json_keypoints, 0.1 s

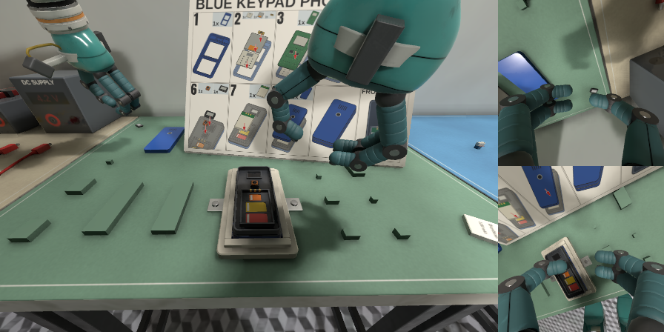R 402 4 82, 27 18 -95, -16 -96 -23, 36, tips 0 -27 129, 12 26 130, -12 26 130. L 490 412 70, 30 12 -95, 13 98 16, 22, tips 0 20 130, 12 -19 131, -12 -19 130. Base. Head 17 34. Camera 192 25 188, 79 24 -56, 29 -96 0
{"right": {"points": [369.8, -18.2, 195.2, 406.5, 30.9, 88.3, 397.5, -23.3, 75.2], "thumb": [0.0, -27.5, 129.1], "index": [11.5, 25.9, 130.4], "middle": [-11.5, 26.3, 130.3]}, "left": {"points": [454.8, 397.5, 183.6, 493.0, 432.1, 73.2, 487.7, 391.3, 66.5], "thumb": [0.0, 19.8, 129.8], "index": [11.5, -19.1, 130.8], "middle": [-11.5, -18.8, 130.3]}, "base": [0.0, 0.0, 0.000], "head": [0.291, 0.599]}

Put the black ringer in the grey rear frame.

{"right": {"points": [373.7, -52.4, 209.9, 421.5, -8.3, 105.2, 396.0, -56.1, 88.7], "thumb": [0.0, -27.6, 129.1], "index": [11.5, 26.1, 130.3], "middle": [-11.5, 25.9, 130.2]}, "left": {"points": [503.6, 420.5, 168.1, 531.0, 450.8, 53.3, 525.1, 409.8, 48.7], "thumb": [0.0, 19.9, 129.8], "index": [11.5, -19.2, 131.0], "middle": [-11.5, -19.0, 130.4]}}
